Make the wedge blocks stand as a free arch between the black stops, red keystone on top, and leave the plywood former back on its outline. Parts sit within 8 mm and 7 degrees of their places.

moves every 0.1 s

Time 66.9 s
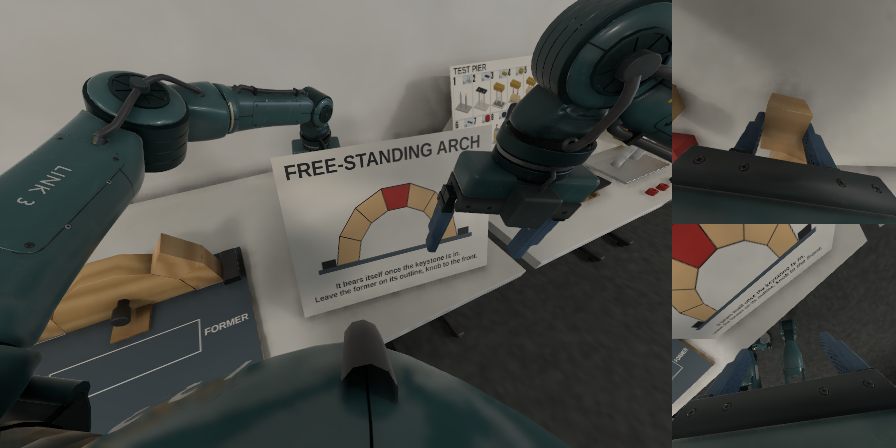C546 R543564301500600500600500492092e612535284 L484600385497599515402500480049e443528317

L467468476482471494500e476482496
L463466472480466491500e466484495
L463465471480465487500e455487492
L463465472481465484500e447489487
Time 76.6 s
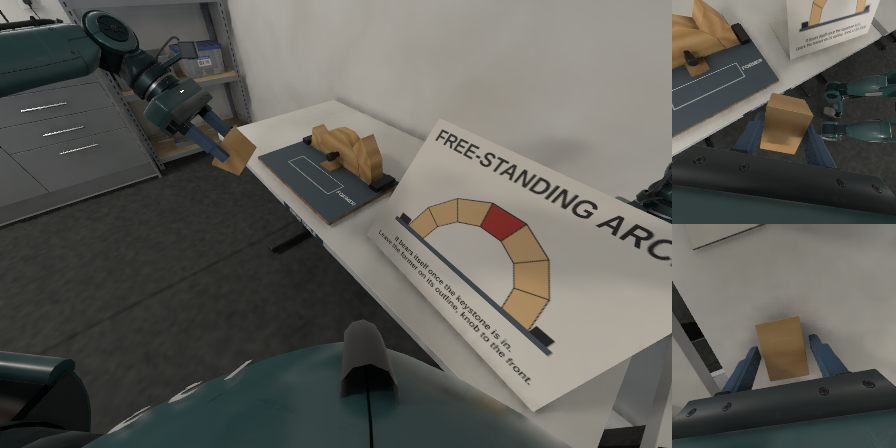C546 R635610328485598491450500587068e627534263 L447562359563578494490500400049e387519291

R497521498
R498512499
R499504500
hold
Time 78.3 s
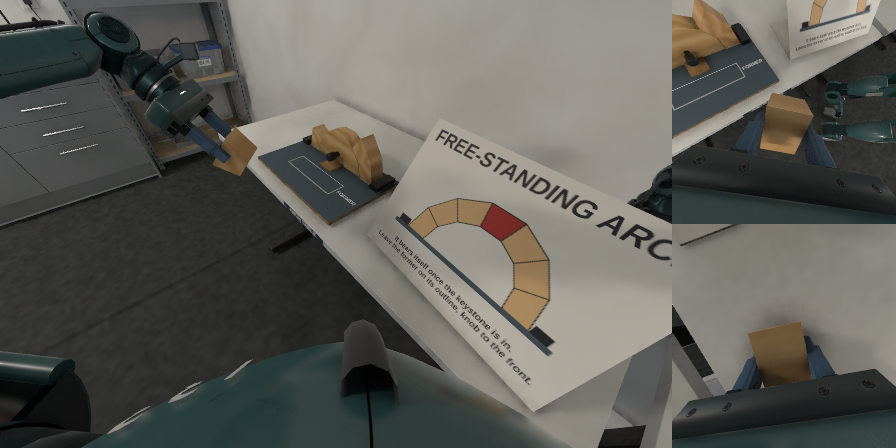C546 R634612328485598491451500587049e627535263 L448563359562578494490500400049e387520292

R491461499501493499500 L514524498
R484456498501487498500e503483490 L511518499
R477449498502482497500e502480490 L506510500
R473445497502479497500
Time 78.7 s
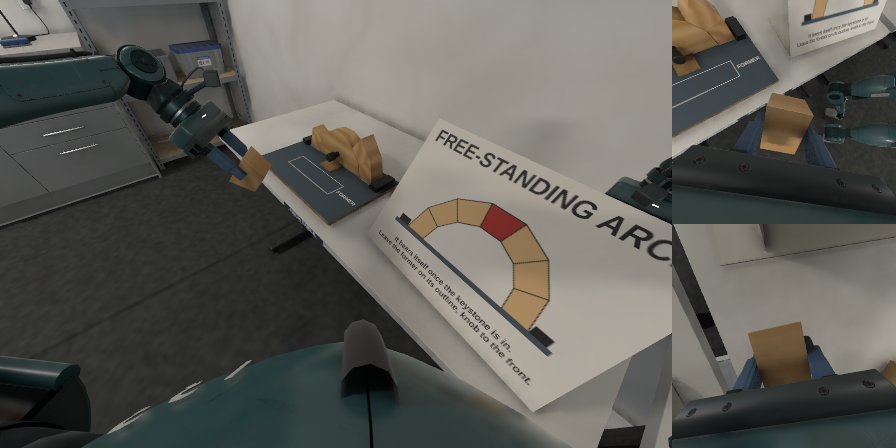C546 R628593328490599492436500577049e628528257 L453572358563578494490500400049e388523293

R470442497502478498500
R470442498502478498500
R470443498503477498500
R470443498503477498500
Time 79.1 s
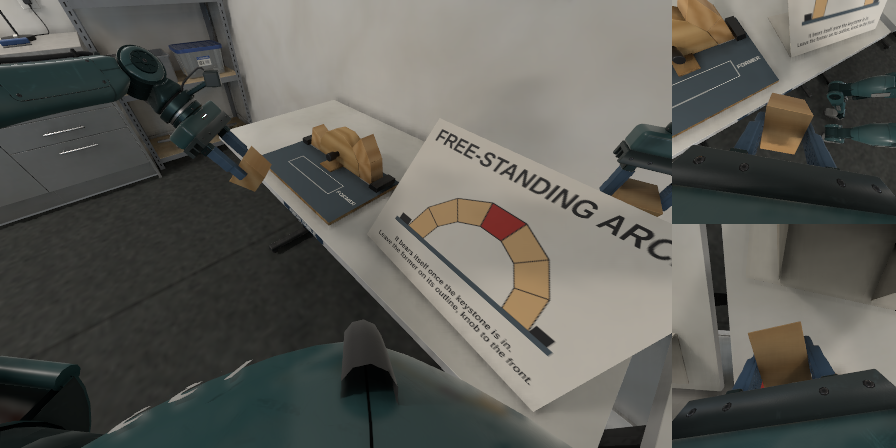C546 R615568326496600494414500551049e628521255 L453572358563578494490500400049e388523293

R470442498503478499500e492477505
R470442498503478499500e489474507
R469442499503477499500e488476507 L500500499
R469443499504478499500e485472508
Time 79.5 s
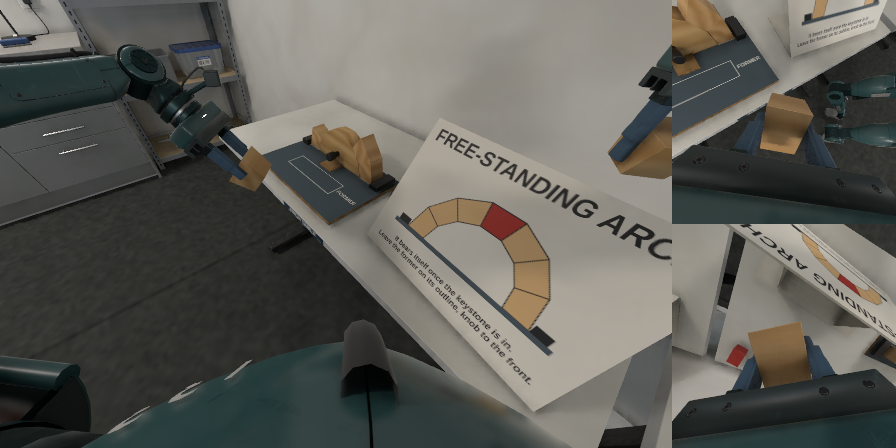C546 R603545325500600497403500523049e623511258 L453571358563578494490500400049e388523293

R469443499504478500500e481463503
R468447498504476500500e479464502
R459464498505470501500e484477503
R450489498506464502500
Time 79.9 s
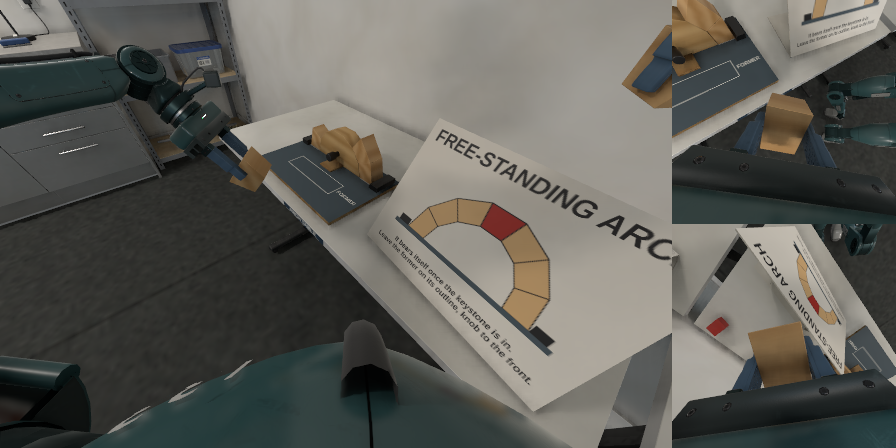C546 R586521325499600504402500480049e616497260 L453572358563578494490500400049e388523293

R449517498506464502500
R451537498506466503500
R454546498505467504500
R454548497504467505500
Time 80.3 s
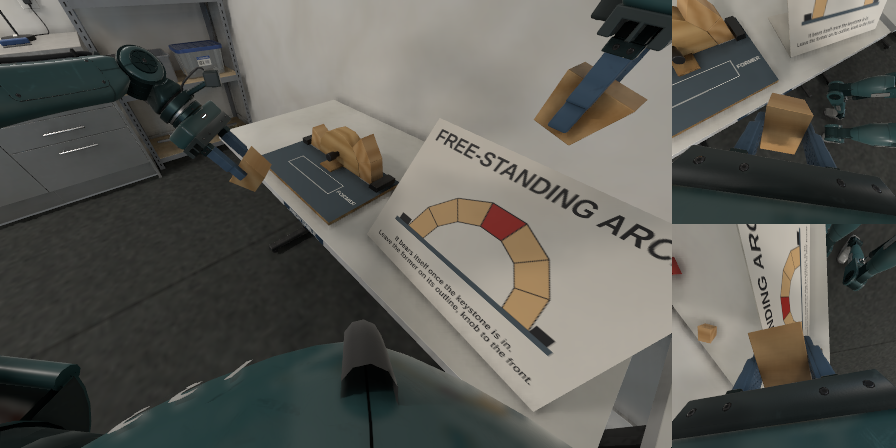C546 R565534323492599511426501433049e616502263 L453571358563578494490500400049e388523293

R453548497503468505500
R454548497503468506500
R455546497503469506500
R459542496502471506500
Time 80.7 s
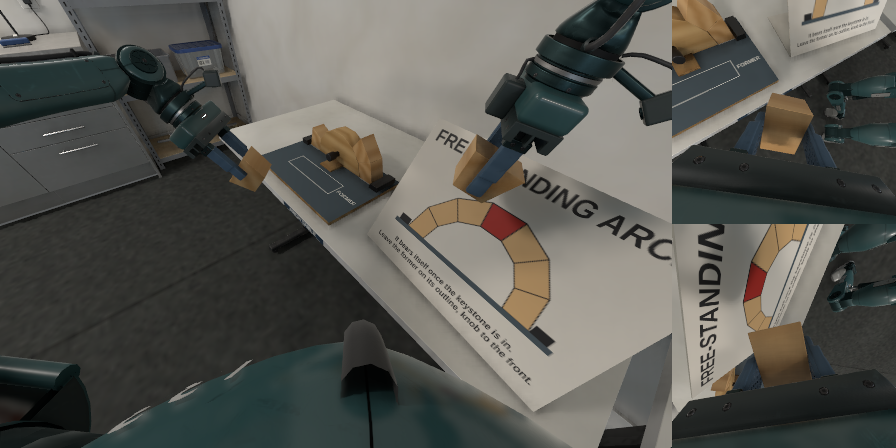C546 R544554322480598508466500406049e615509272 L453572358562578494490500400049e388523293

R468533497501477504500
R479522498501486503500
R489512499501493502500
hold
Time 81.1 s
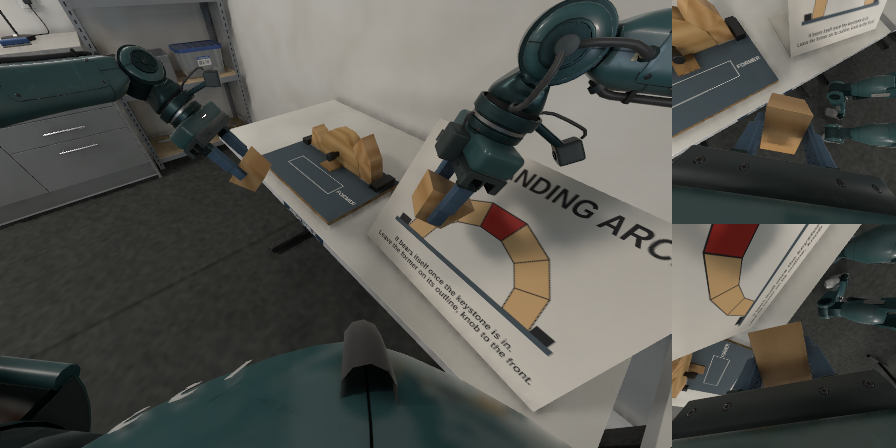C546 R534564320474597503490500401049e612514278 L453572358563578494490500400049e388523293

hold
hold
B500501499
B501503498
B503505495
